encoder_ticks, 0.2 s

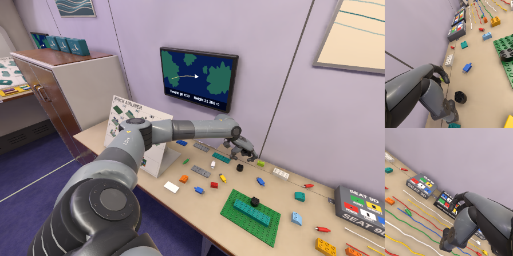R joints 24 84 -22 111 73 -58 23, 594 -377 982, 0 0 -100, 98 17 0, 26, tips 17 17 107, 27 75 108, 6 44 75, -13 41 67. L joints 49 64 -55 87 92 -47 -23, 650 266 840, 0 0 -100, -68 73 0, 26, tips 18 -17 108, 27 -75 109, 6 -44 75, -13 -40 66. Torso joints 620. Base. Head 45 35. Camera 113 62 1393, 58 58 -57, 71 -71 0
2326,3007,1800,3308,2878,1384,2315,26,17,17,107,27,75,108,6,44,75,-13,41,67,2601,2780,1421,3037,3097,1517,1784,26,18,-17,108,27,-75,109,6,-44,75,-13,-40,66,620,0,0,2048,2560,2446

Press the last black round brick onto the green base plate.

2325,3007,1801,3308,2878,1384,2315,26,16,17,108,27,76,108,6,44,74,-13,41,66,2602,2770,1422,3014,3099,1518,1768,26,18,-17,108,27,-75,109,6,-44,74,-13,-40,66,621,0,0,2048,2559,2446
